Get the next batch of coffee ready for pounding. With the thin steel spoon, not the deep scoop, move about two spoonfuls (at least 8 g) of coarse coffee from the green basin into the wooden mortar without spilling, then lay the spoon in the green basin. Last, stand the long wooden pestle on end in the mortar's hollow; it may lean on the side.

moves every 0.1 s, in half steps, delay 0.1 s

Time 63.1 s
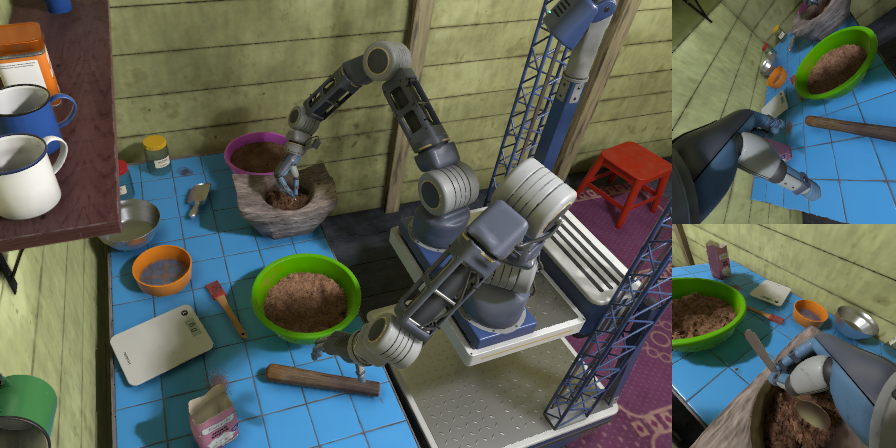C543 R482758560534585460412513455000t513534604i516543606m504542605r490539601e544658576 L515736400500600500578500437080t513510603i518411604m503411605r489410602e587635413

R501500501
hold
R505494493499500499500
R505484482499498496500
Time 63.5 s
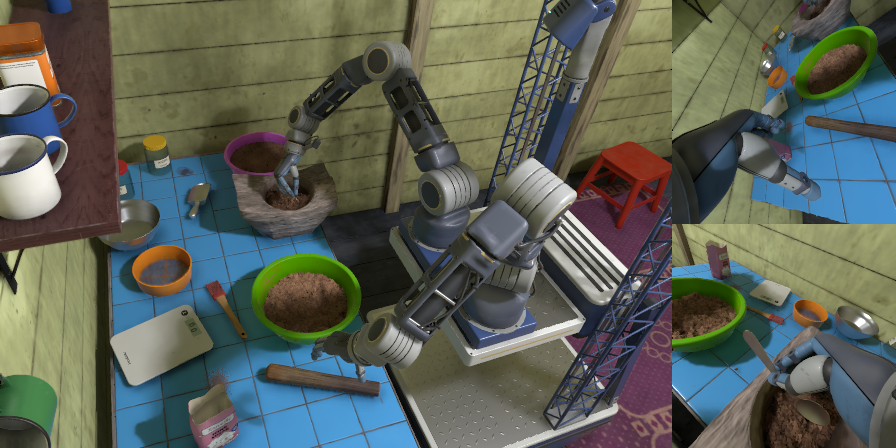C543 R482758560534585460412514455000t513534604i517543606m504542605r489539601e544658576 L515736400500600500578500437080t513510603i518411604m503411605r489410602e587635413

R509468465500494492500
R512456448500490489500
R514456430501486483500
R516466417501484480500
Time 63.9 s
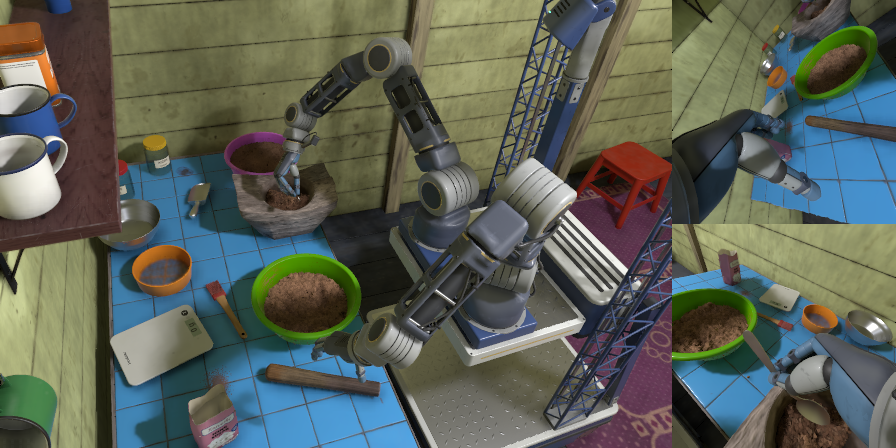C543 R483750551542582461416520450000t513534604i517543606m504542605r489539601e543653571 L515736400500600500578500437080t513510603i518411604m503411605r489410602e587635413

R518480404501484477500
R520494397501484475500
R519504393501482475500
R519508393501482475500
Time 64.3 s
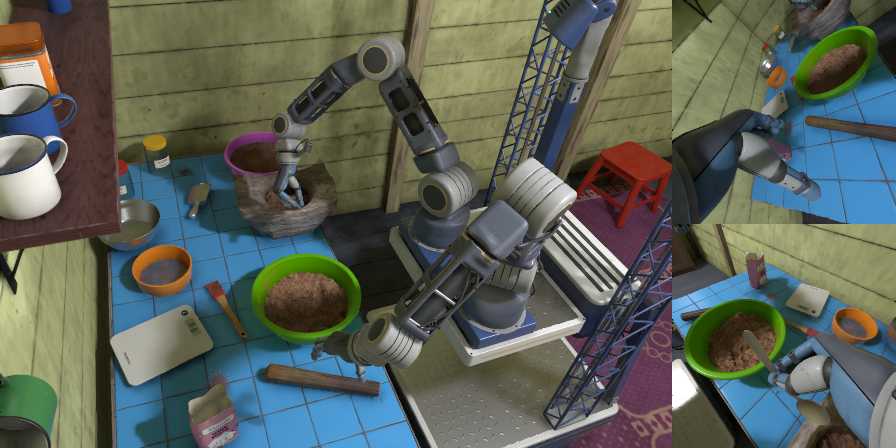C543 R487747531560573468427534441000t513534604i517543606m504542605r489539601e538648559 L515736400500600500578500437080t513510603i518411604m503411605r489410602e587635413

R520508392501482475500
R520508392502484476500
R519512393502484476500t502520491r501499499
R517516395502484476500
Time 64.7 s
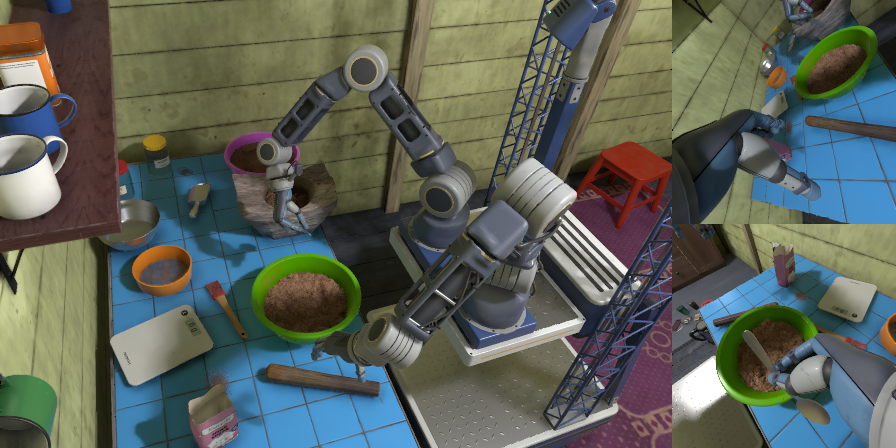C543 R491748508576561478443547433000t513534604i517543606m504542605r489539601e528650548 L515736400500600500578500437080t513510603i518411604m503411605r489410602e587635413

R518526396501484477500
R520532397502486479500
R518540399502486479500
R518542402501486480500
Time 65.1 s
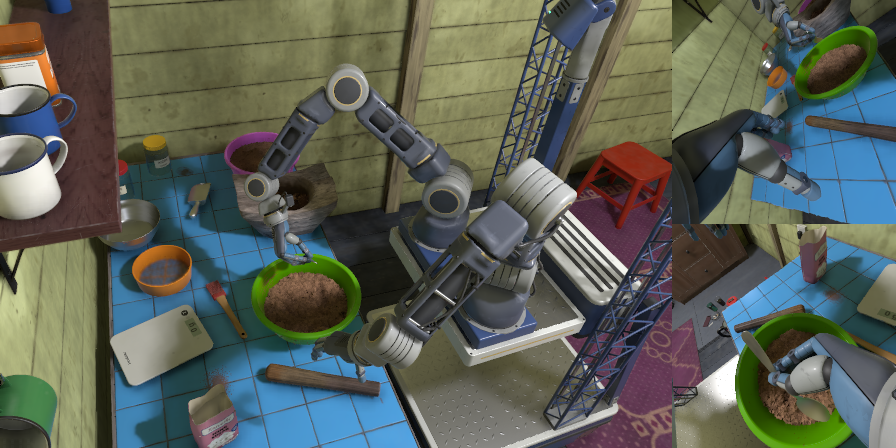C543 R495753486587547488460557428000t513534604i517543606m504542605r490540602e517656537 L515736400500600500578500437080t513510603i518411604m503411605r489410602e587635413

R520546403501486480500
R518546404502488482500
R515546421502490485500m500496497r500498499
R509544445502492487500
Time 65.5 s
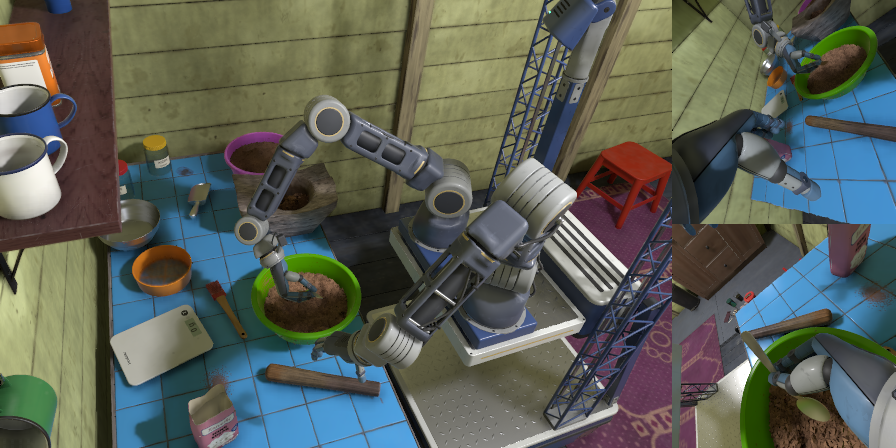C543 R499762465594534498476562425000t513534604i517543606m504542605r490540602e506669523 L515736400500600500578500437080t513510603i518411604m503411605r489410602e588635413

R501544477500494492500
R496544504
R492542524500500500500
R489540532504500502500
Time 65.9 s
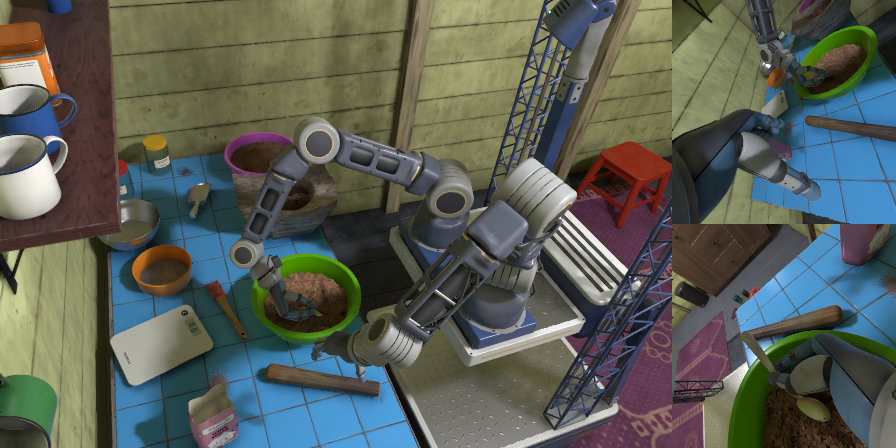C543 R499772462596529502482564425000t513534604i517543606m504542605r489540602e500680517 L515736400500600500578500437080t513510603i518411604m503411605r489410602e588635413

R489536535508500503500
R492534532512502508500
R492528527518502511500
R492520524524500511500
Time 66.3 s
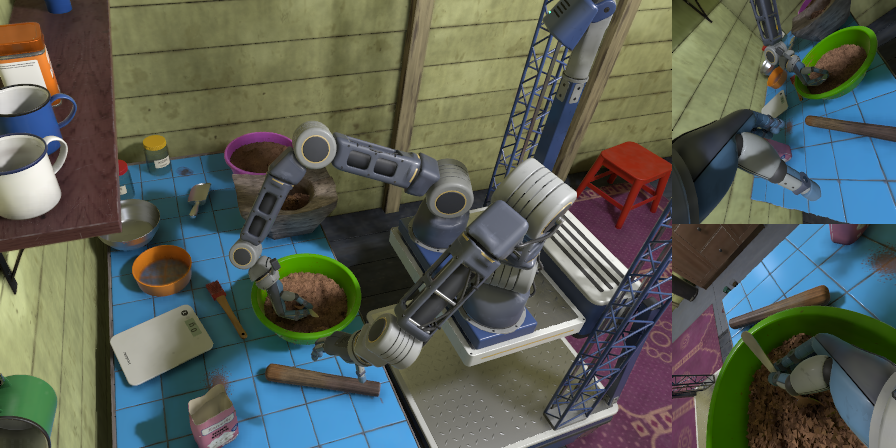C543 R496779469595532503480568430000t513534604i517543606m504542604r489540601e499684517 L515736400500600500578500437080t513510603i518411604m503411605r489410602e588635413

R494512520531498510500
R495508515534500510500
R500504508537498507500
R500500503537496504500
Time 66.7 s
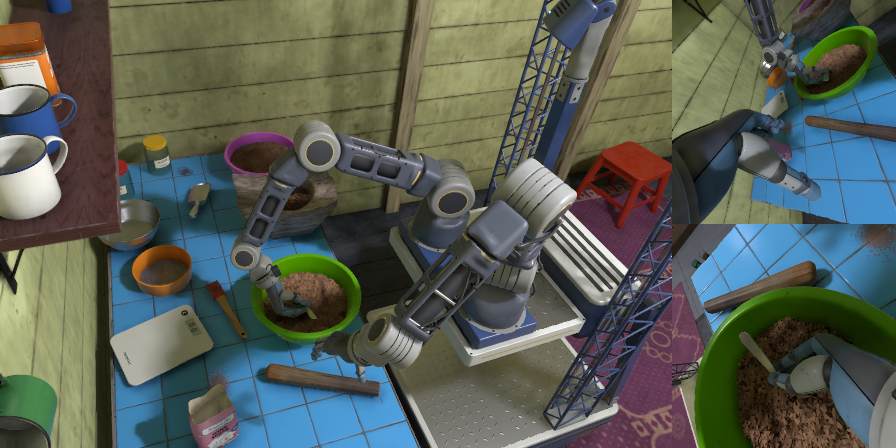C543 R494782473593536511475581447000t512534604i517542606m504542605r489541602e500680511 L515736400500600500578500437080t513510603i518411604m503411605r489410602e587635413

R501498499537496499500
R500498497537496496500
R502498493537496493500
R500496492534496490500
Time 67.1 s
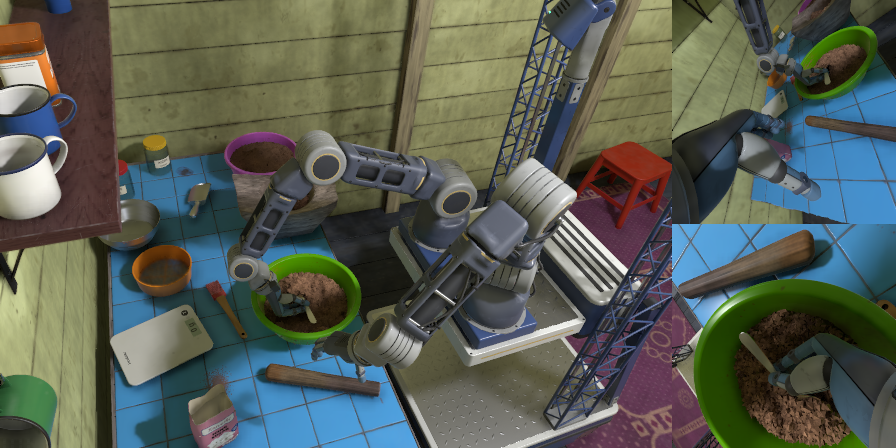C543 R494781473593530523477593470000t512534604i517542606m504542605r489541602e503679498 L515736400500600500578500437080t513510603i518411604m503411605r489410602e587635413

R502490490534498487500
R502484490533498486500t504520491r501498499
R505480490530500483500
R505476490526502484500
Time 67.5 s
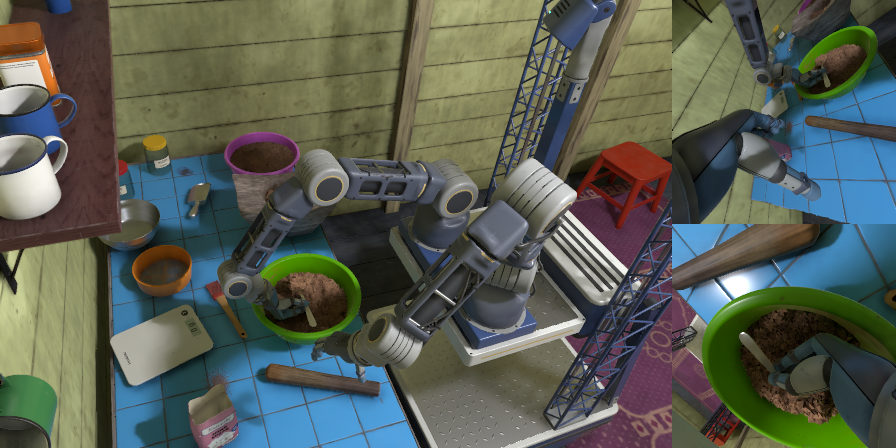C543 R494778471594514530487599494000t513534604i517542606m504542605r489541602e504685487 L515736400500600500578500437080t513510603i518411604m503411605r489410602e588635413

R503478492519500488500
R502486496513500491500
R501494499507500496500
hold
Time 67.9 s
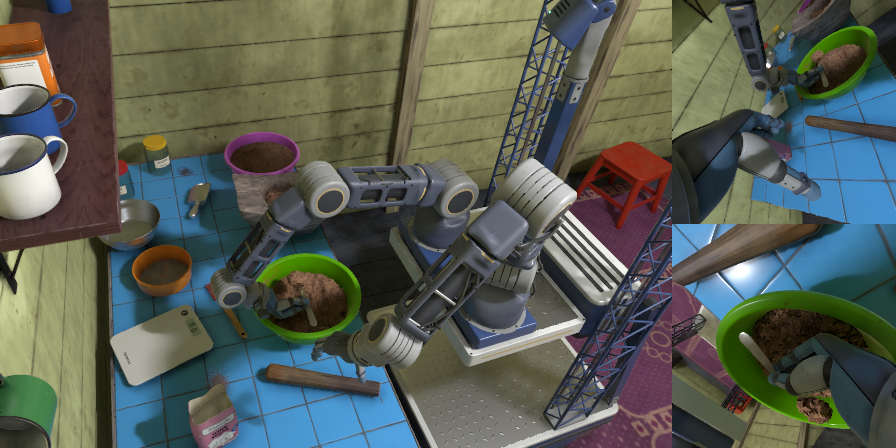C543 R494774469595502530496600507000t513534604i517542606m504542605r490542602e504690482 L515736400500600500578500437080t513510603i518411604m503411605r489410602e588635413

R503500500500500500500
hold
hold
hold
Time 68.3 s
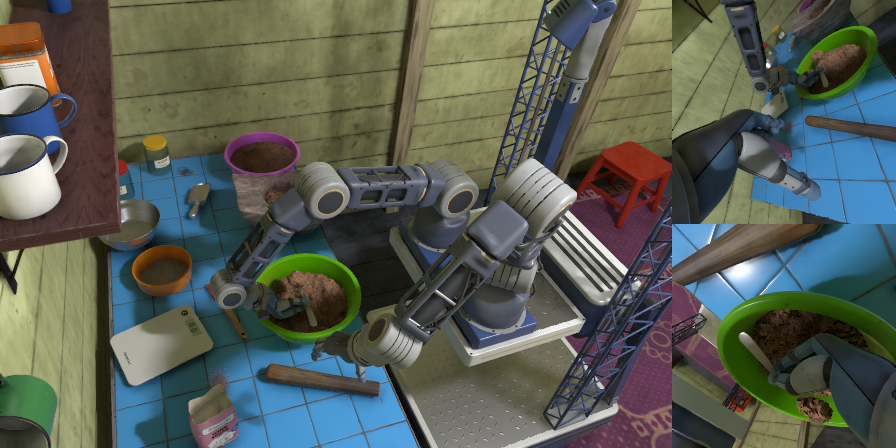C543 R494774469595502531496600508000t513534604i517542606m504542605r490542602e504690482 L515736400500600500578500437080t513510603i518411604m503411605r489410602e588635413

R501494510
R501488518
R497478530500500503500
R494470541
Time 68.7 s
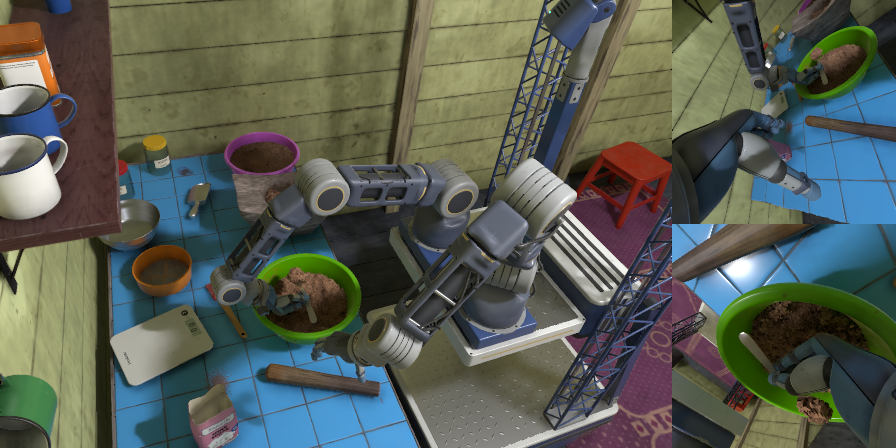C543 R494772471595502531496600507000t513534604i517542606m504542605r490542602e504689483 L515736400500600500578500437080t513510603i518411604m503411605r489410602e587635413

R494460555500500503500
R492452565498500504500
R490450572498500504500
R488454576498500504500
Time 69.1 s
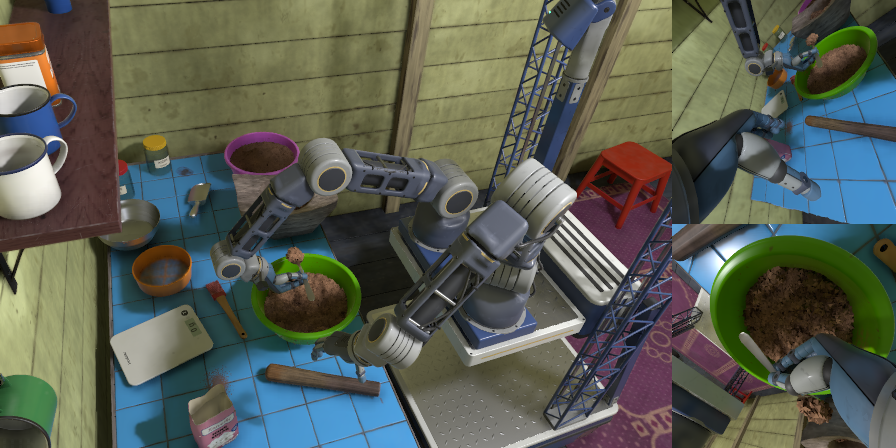C543 R492763483595505530493600507000t513534604i517542606m504542605r490542602e505679489 L515736400500600500578500437080t513510603i518411604m503411605r489410602e587635413

R487462580
R487470583500498503500
R487482586
R486490589
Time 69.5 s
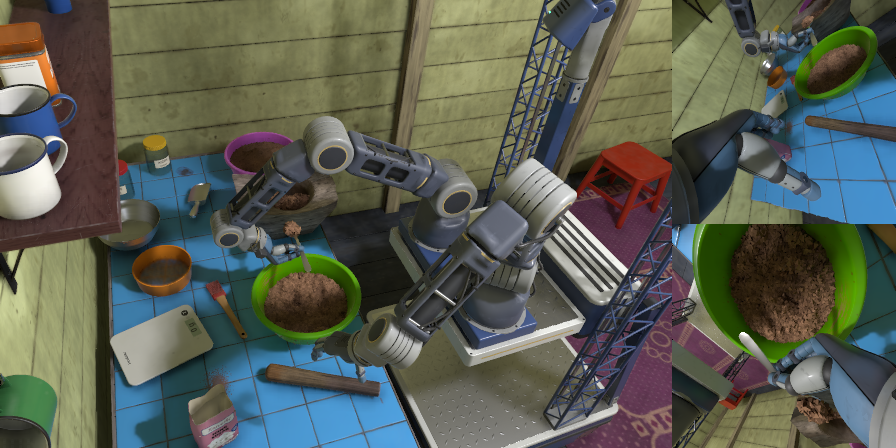C543 R489755500595507531491599506000t513534604i517542606m504542605r490542602e507671498 L515736400500600500578500437080t513510603i518411604m503411605r489410602e587635413

R486498591
R486504591
R486506591
R485504590
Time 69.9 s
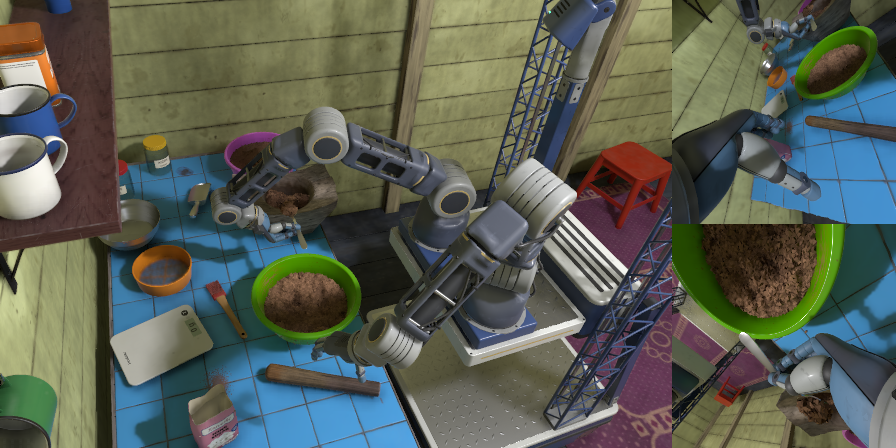C543 R486755520595507531491599506000t513534604i517542606m504542605r490542602e505671507 L515736400500600500578500437080t513510603i518411604m503411605r489410602e587635413

R485504590
R486506591
R486506589500500503500
R488504584498500504500
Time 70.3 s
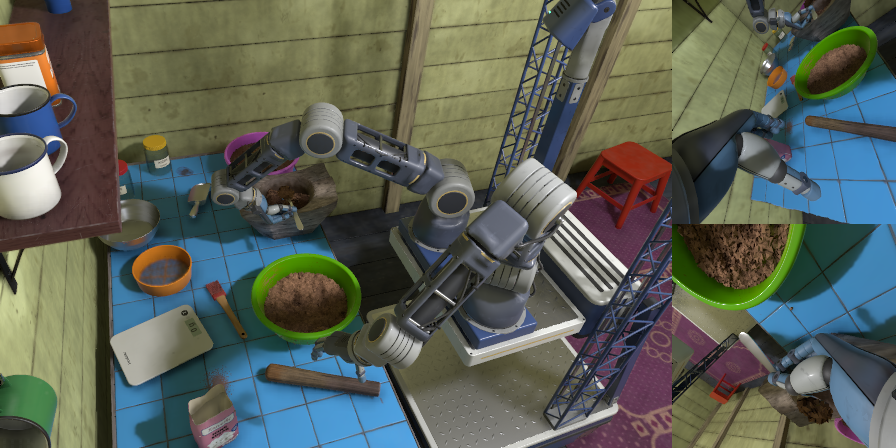C543 R482756539595507531491599506000t513534604i517542606m504542605r490542602e503674516 L515736400500600500578500437080t513510603i518411604m503411605r489410602e587635413

R490502572493500507500
R492502559490500509500
R495502542484500515500
R499504528481502520500
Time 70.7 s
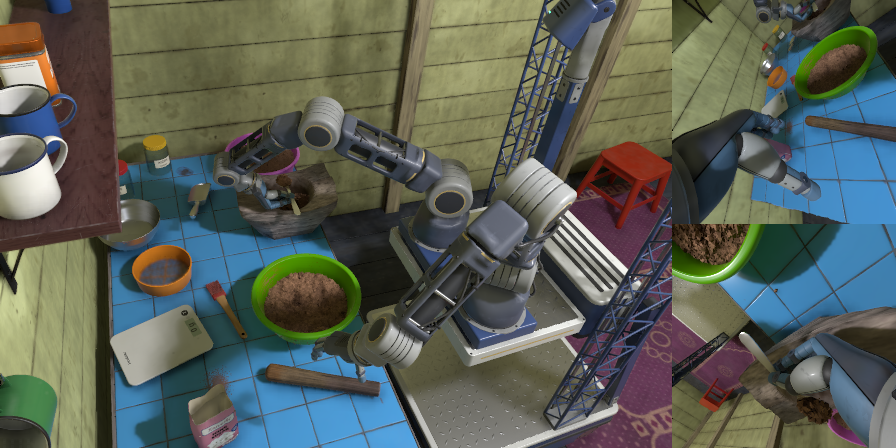C543 R480757554594514530485599501000t513534604i517542606m504542605r490542602e503675526 L515736400500600500578500437080t513510603i518411604m503411605r489410602e587635413

R504502516476504525500
R505502509472504526500
R505502506472502526500
R504502504472504526500
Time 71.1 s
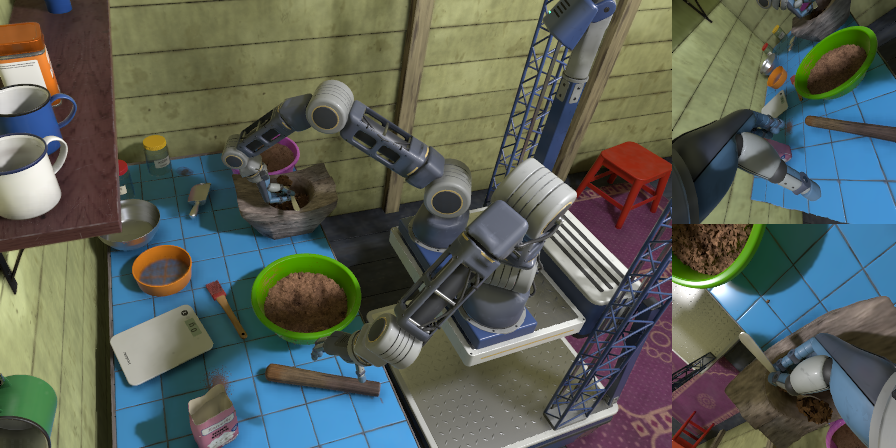C543 R480758557591535523468593483000t513534604i517542606m504542605r490542602e508668534 L515736400500600500578500437080t513510603i518411604m503411605r489410602e587635413

R504502504472504526500
R505502506473506527500
R505500506473508527500
R507498507473510527500
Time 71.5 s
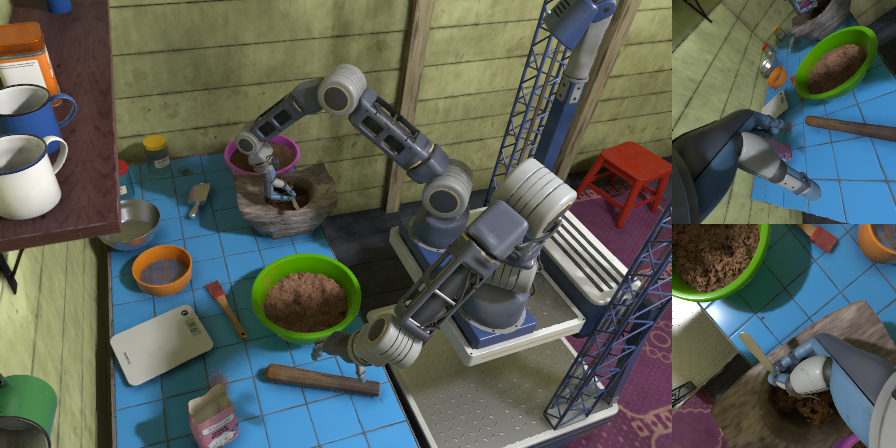C543 R480759557582556511450580467000t513534604i517542606m504542605r490542602e515662543 L515736400500600500578500437080t513510603i518411604m503411605r489410602e587635413

R505498509475510529500
R505496509476512527500
R505496506476514527500
R507496507476514527500
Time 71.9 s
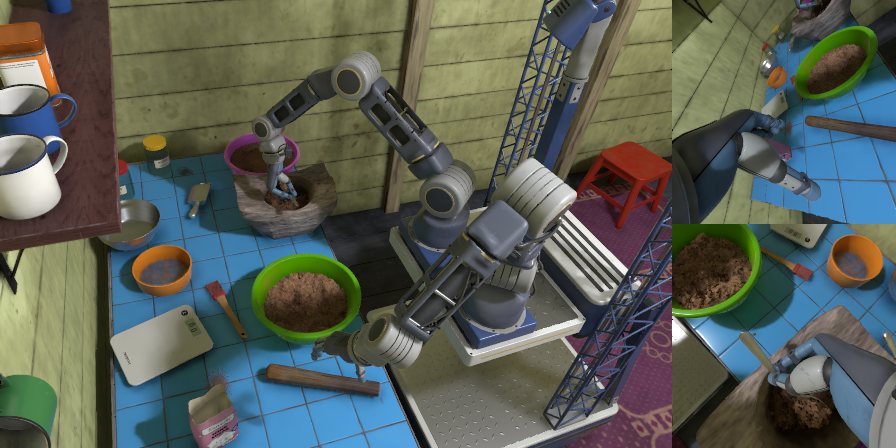C543 R481759558569572493432561459000t513534604i517542606m504542605r490542602e523657553 L515736400500600500578500437080t513510603i518411604m503411605r489410602e587635413

R505496509476514527500
R505498509476514527500e539506557
R507498507476514527500
R508498506478512526500
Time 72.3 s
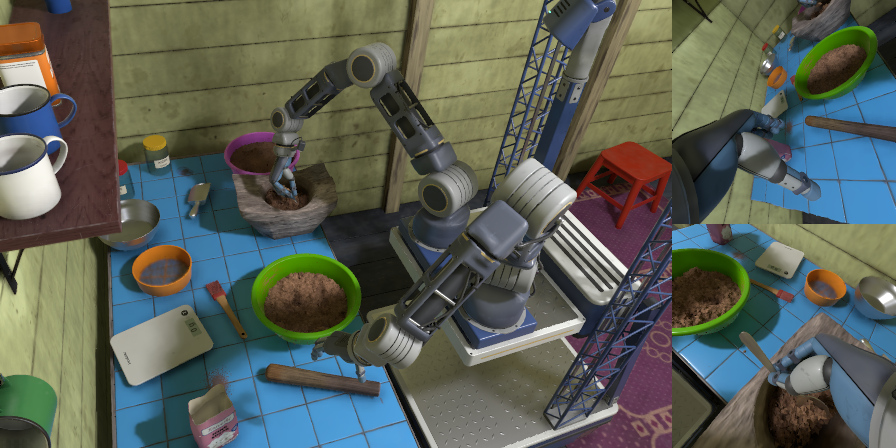C543 R481758559552581474418538458000t513534604i517543606m504542605r490542602e533655563 L515736400500600500578500437080t513510603i518411604m503411605r489410602e587635413

R507498505482510522500
R504498504485510516500
R503500503490508512500
R503500503493504510500
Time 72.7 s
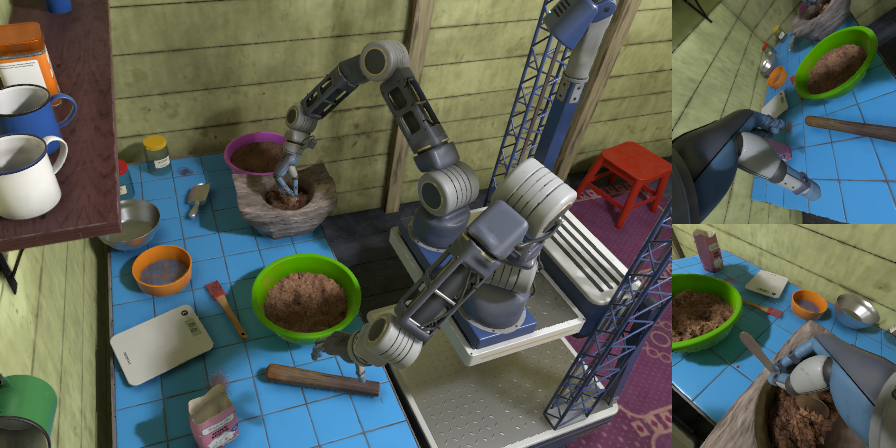C543 R481758560537584460410521461000t513534604i517543606m504542605r490542602e541656573 L515736400500600500578500437080t513510603i518411604m503411605r489410602e587635413

R503500500496502504500
hold
hold
hold
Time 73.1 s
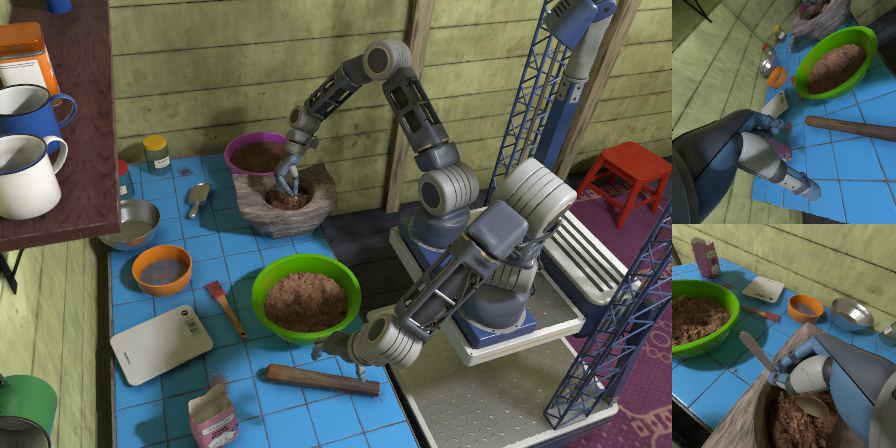C543 R481758560534584457409517462000t513534604i517543606m504542605r490542602e544657575 L515736400500600500578500437080t513510603i518411604m503411605r489410602e587635413

hold
hold
R503502500
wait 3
R505488490503500500500
R508474479506500500500
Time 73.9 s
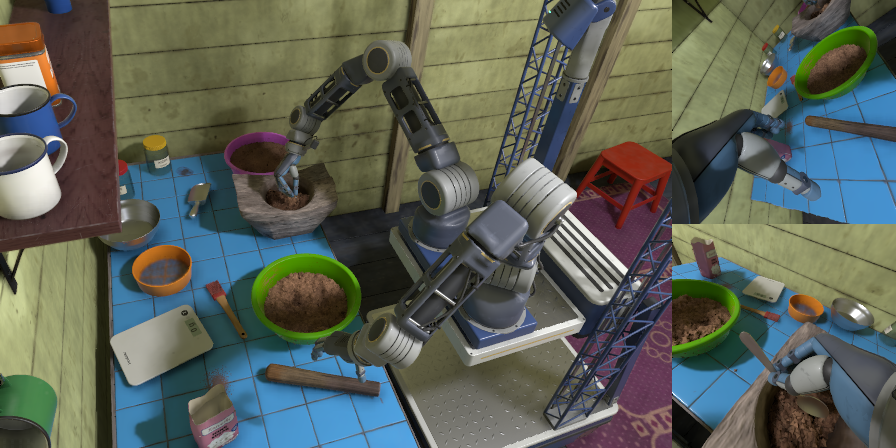C543 R481758560534584457409517462000t513534604i517543606m504542605r490542602e544657575 L515736400500600500578500437080t513510603i518411604m503411605r489410602e587635413

R511458462510502499500
R515452445514502498500
R519456426517500495500
R522470409520498492500
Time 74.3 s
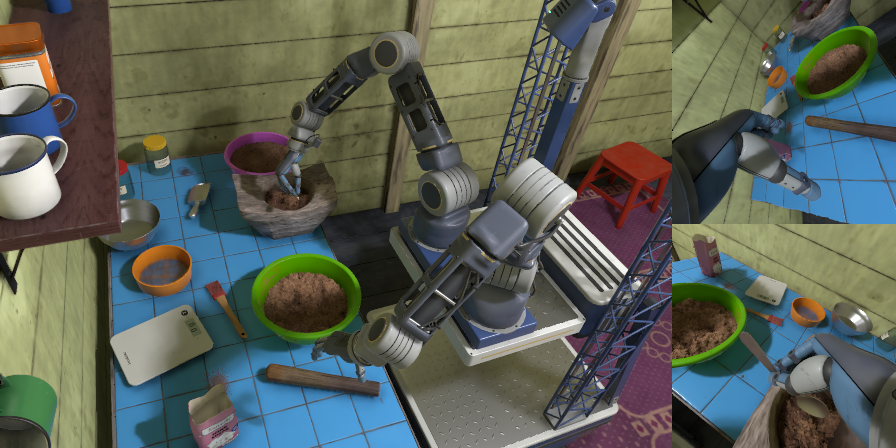C543 R484749550535587464409522464000t513534604i517543606m504542605r490542602e546647566 L515736400500600500578500437080t513510603i518411604m503411605r489410602e587635413

R523486398522494488500
R521500390522494488500
R522508388522494488500
R524510388520494487500
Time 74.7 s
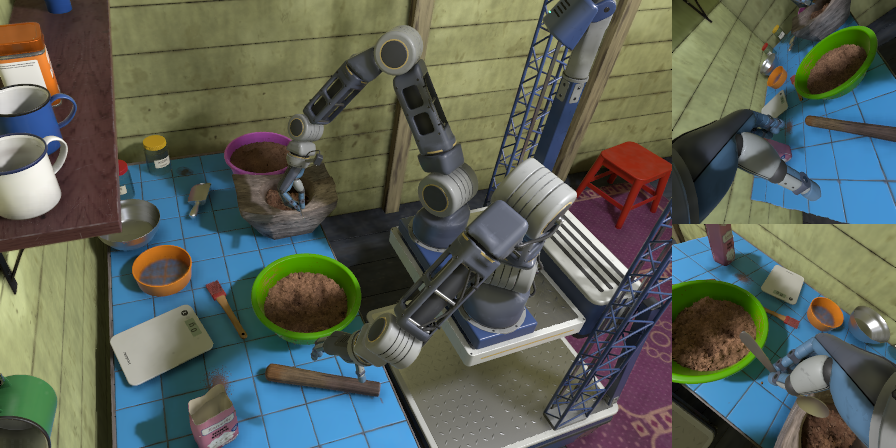C543 R488747528543588479413535466000t513534604i517543606m504542605r490542602e546637548 L515736400500600500578500437080t513510603i518411604m503411605r489410602e587635413

R521522393520494487500
R520536400519494488500
R519552406516494491500
R518566413514496492500t504519492i499486493r500499499
